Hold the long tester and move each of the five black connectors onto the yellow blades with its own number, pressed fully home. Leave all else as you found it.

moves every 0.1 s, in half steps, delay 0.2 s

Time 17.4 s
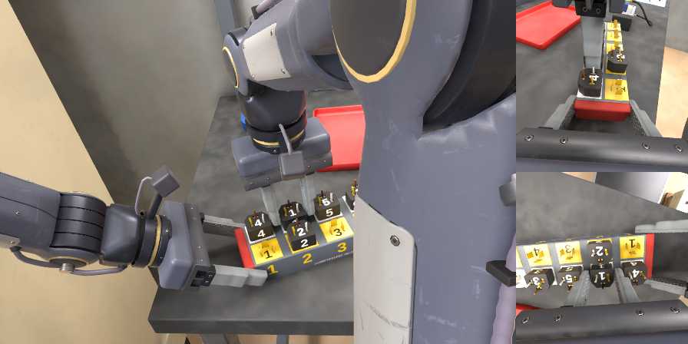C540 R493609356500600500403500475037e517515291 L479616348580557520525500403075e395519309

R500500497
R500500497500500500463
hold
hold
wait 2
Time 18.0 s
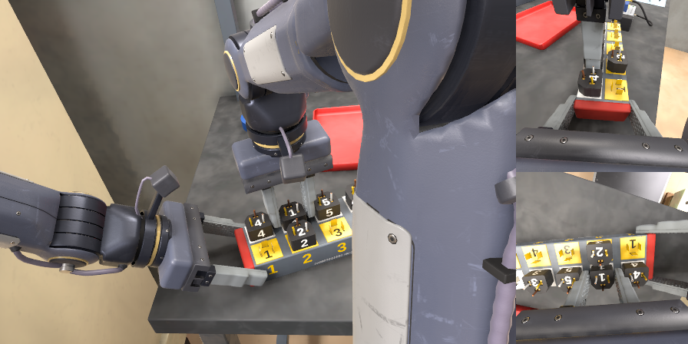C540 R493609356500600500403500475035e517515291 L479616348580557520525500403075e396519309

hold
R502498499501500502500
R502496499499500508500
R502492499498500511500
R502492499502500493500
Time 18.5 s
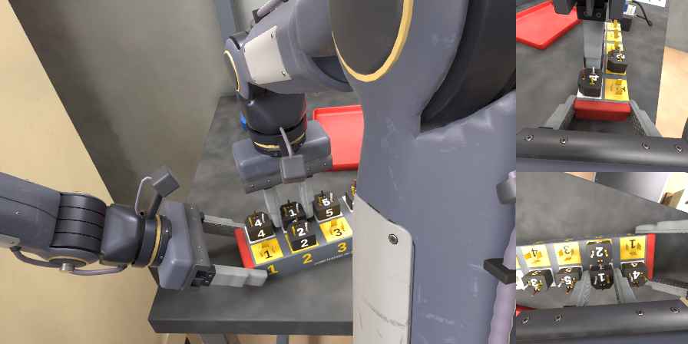C540 R493609356499600500403499475032e517515291 L479616348580557520525500403075e396519309

R499492498506500478500
R499492498502500496500
R500492497496500521500
R502492499499500508500
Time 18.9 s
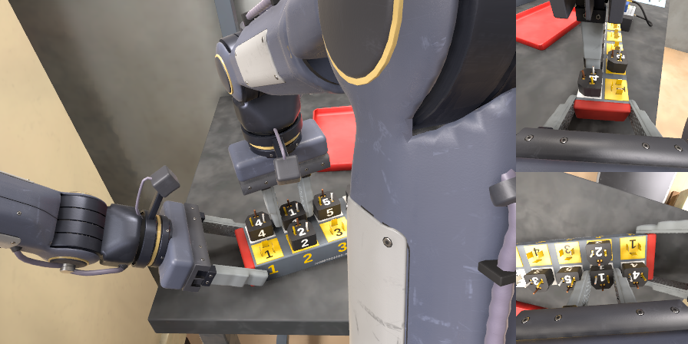C540 R493609356503600501403503475032e516514291 L479616348580557520525500403075e396519309

R499490498506500481500
R497490500502500493500
R499492498496500521500
R502492499499500508500
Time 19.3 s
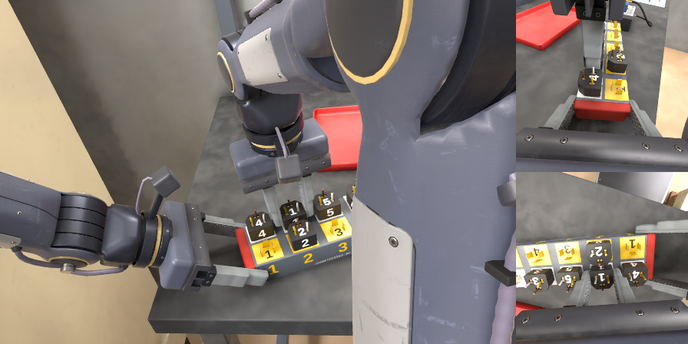C540 R493608356505600501403505475032e517514290 L479616348580556520525500403075e396519309

R500490500506500481500
R497490500502500493500
R500490500496500521500
R503492498499500506500
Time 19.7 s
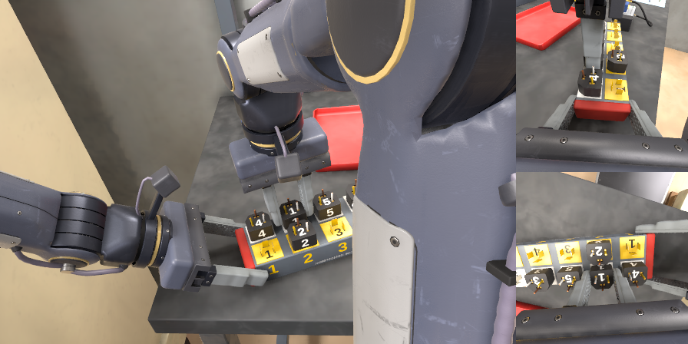C540 R492608356503600500403503475032e517514290 L479616348580556521525500403075e396519309

R499490498507500480500e472496493
R498490497502500493500e488496494
R500490497494500522500
R502492499499500508500
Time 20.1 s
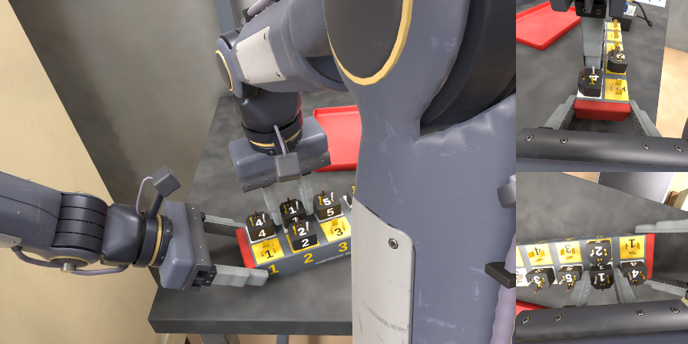C540 R493608356505600501403506475032e517514290 L479616348580557520525500403075e396519309

R499492498506500478500
R499492498502500493500
R502492499494500522500
R503492498497500510500
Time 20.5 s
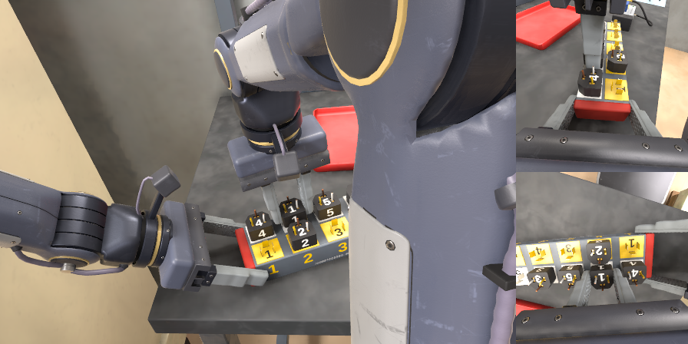C540 R492607356504600501403504475032e516514290 L479616348580557520525500403075e396519309

R499496498506500478500
R499498498501500492500
R502498499494500522500
R504498499497500520500
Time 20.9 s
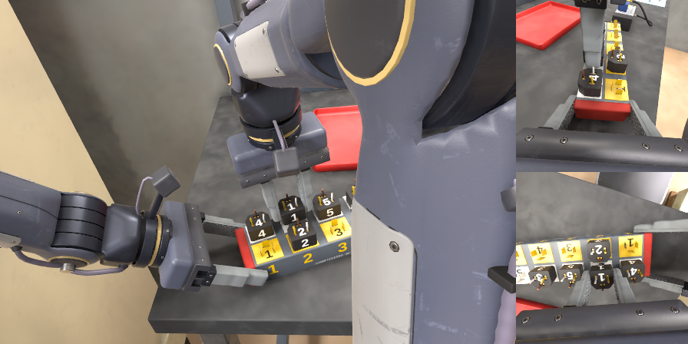C540 R493606356505600501403506475032e517514289 L479616348580557520525500403075e396519310

R502494499502500496500
R498496497503500488500
hold
hold
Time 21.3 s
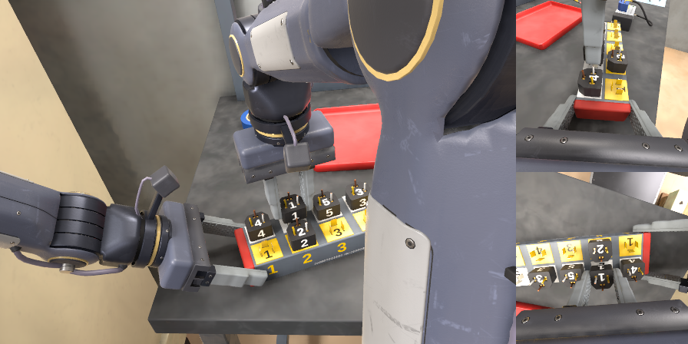C540 R493605356499600500403499475032e518514289 L479616348580557520525500403075e396519310

hold
R500480497
R498464494
R480462473
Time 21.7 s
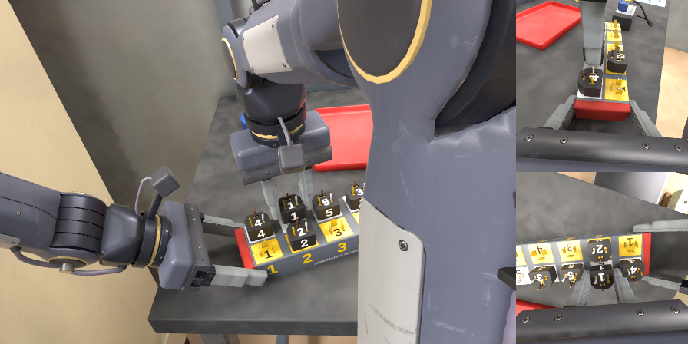C540 R493605356500600500403500475032e518514289 L479616348580557520525500403075e396519309

R461474452
R456492441
R460510447499500498500
R475528466
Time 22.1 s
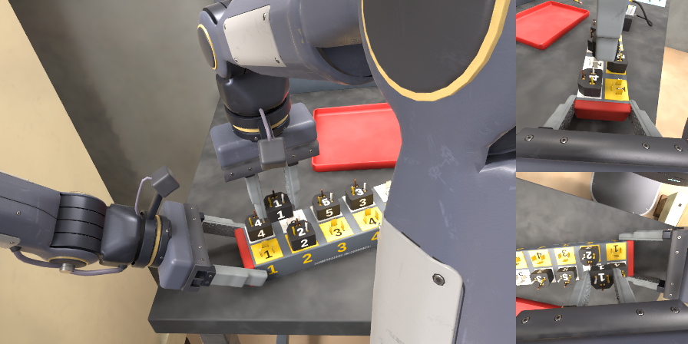C540 R487599348500600501403500475032e520512283 L479616348580557520525500403075e396519310

R491534484
R500524497
hold
hold
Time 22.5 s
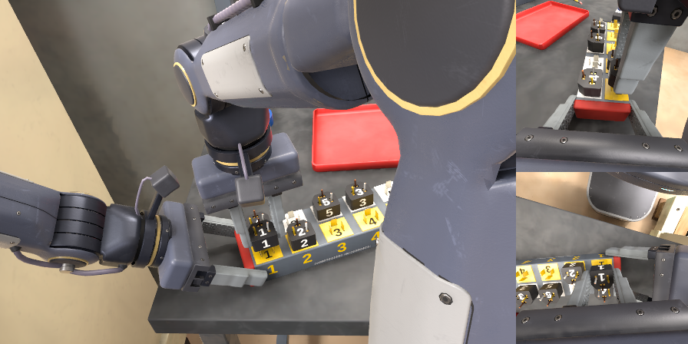C540 R483604344501600500403500475032e519512283 L479616348580557520525500403075e396519310

hold
R499502498
R499506498
R499510498
R502512499
R502514499
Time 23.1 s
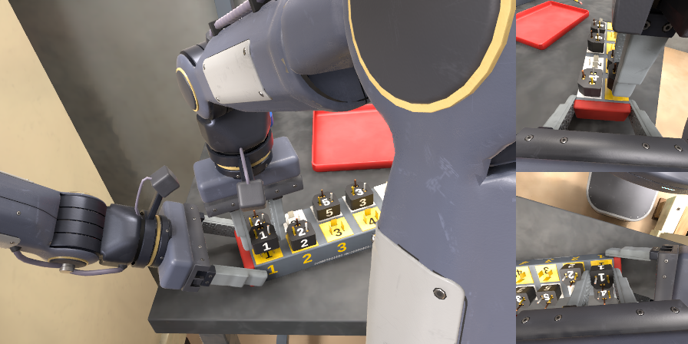C540 R483605344500600500403500475032e518512283 L479616348580557520525500403075e396519310

R502516499
hold
hold
hold
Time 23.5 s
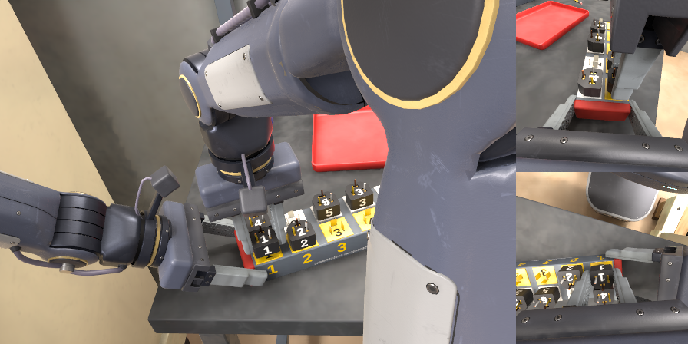C540 R483607344500600500403500475032e518512284 L479616348580557520525500403075e396519310

R502510499500500500510
R502508499500500500505
hold
hold
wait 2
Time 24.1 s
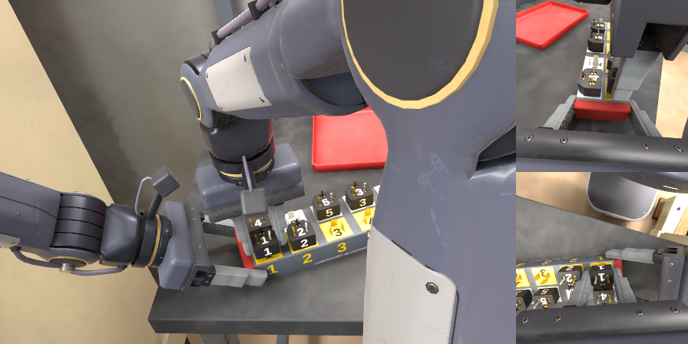C540 R483608344500600500403500475037e518513284 L479616348580557520525500403075e396519310

R499488498
R499470498
R498462501
R498472501
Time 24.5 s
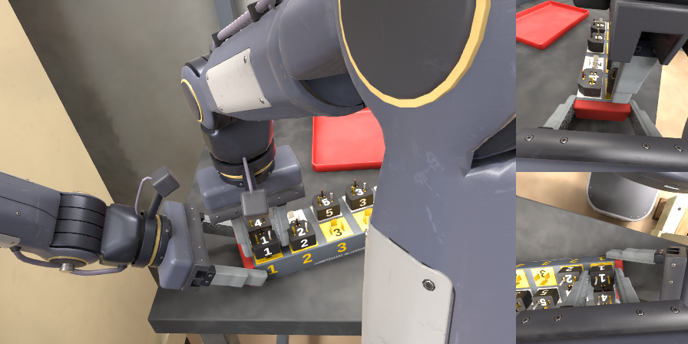C540 R483606344500600500403500475037e518512284 L479616348580557520525500403075e396519309

R498486501
R500494500
hold
hold
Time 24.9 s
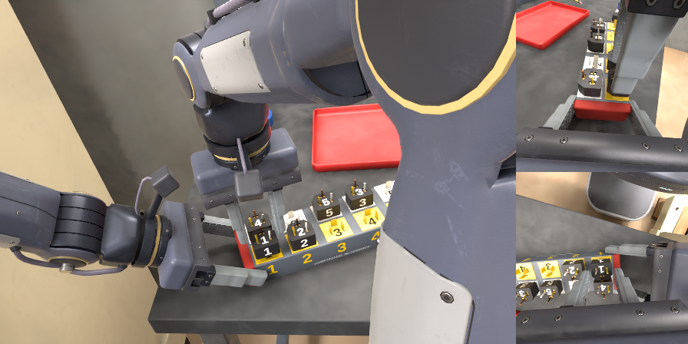C540 R483602345500600500403500475037e519512283 L479616348580557520525500403075e396519310

R500500497500500500486
hold
hold
hold
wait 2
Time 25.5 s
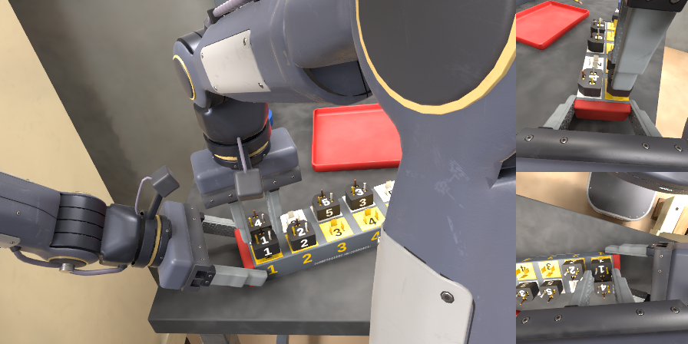C540 R483602345500600500403500475023e519512283 L479616348580557520525500403075e396519310

R502508499
R502524499
R502530499
R500526497
R499530498
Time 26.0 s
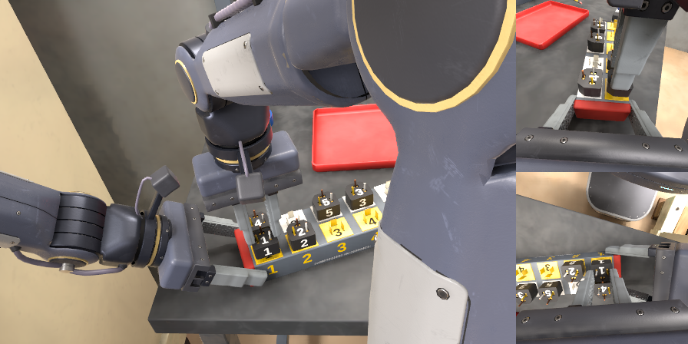C540 R483604345500600500403500475023e518512283 L479616348580557520525500403075e396519310

R499534498
R500532497
hold
R500530497497500500500
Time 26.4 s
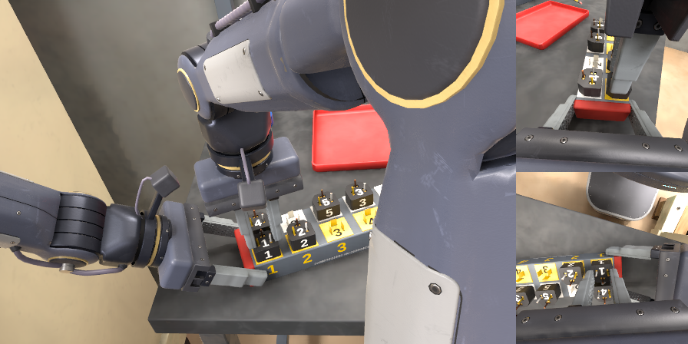C540 R483606345500600500403500475023e518512284 L479616348580557520525500403075e396519310

hold
hold
hold
R500500497500500500500
R498474501500500500514
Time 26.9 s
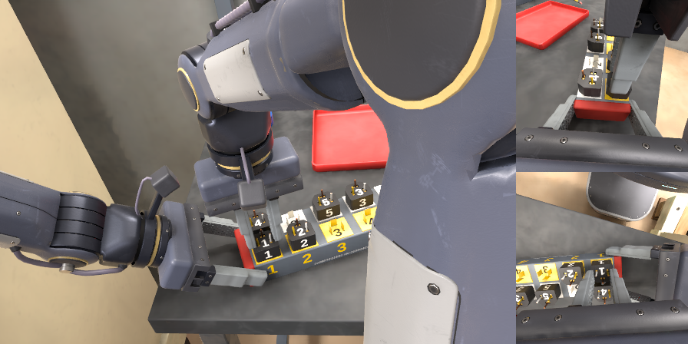C540 R483606345500600500403500475023e518512284 L479616348580557520525500403075e396519310

R495464516
R491472532
R490492537
R491506534e472506526
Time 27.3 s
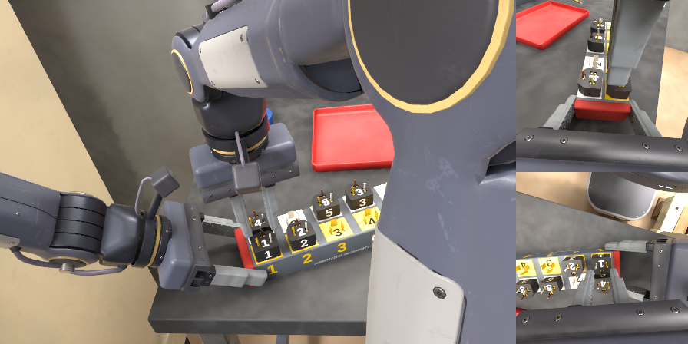C540 R482601348500600500403500475030e518513285 L479616348580557520525500403075e395519309

R496522521
R498532507
R500536497
R500532497
